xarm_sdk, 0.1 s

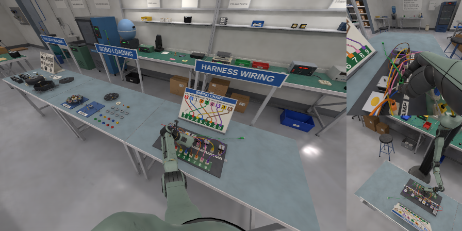R 603 384 857, 56 10 -82, 22 -98 3, 3, tips 18 40 149, 21 70 151, 8 54 76, -13 51 68. Base. Head 46 42. Camera 89 60 1660, 52 53 -67, 72 -70 0
arm.set_servo_cartesian([603.2, 383.8, 857.0, 178.0, -35.0, 13.6])
arm.set_gripper_position(23)
arm.move_thumb(18.2, 39.8, 148.7)
arm.move_index(21.3, 70.0, 150.7)
arm.move_middle(8.5, 54.1, 76.4)
arm.move_ring(-13.5, 51.1, 68.4)
base.move(0.0, 0.0, 0.0)
head.move(45.7, 42.0)

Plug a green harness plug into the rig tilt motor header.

arm.set_servo_cartesian([609.2, 384.6, 856.7, 178.1, -34.9, 13.7])
arm.set_gripper_position(0)
arm.move_thumb(19.7, 47.4, 146.4)
arm.move_index(22.5, 61.5, 148.2)
arm.move_middle(8.4, 53.6, 76.0)
arm.move_ring(-13.5, 51.1, 68.5)
base.move(-0.2, 0.0, 0.0)
head.move(45.5, 42.0)
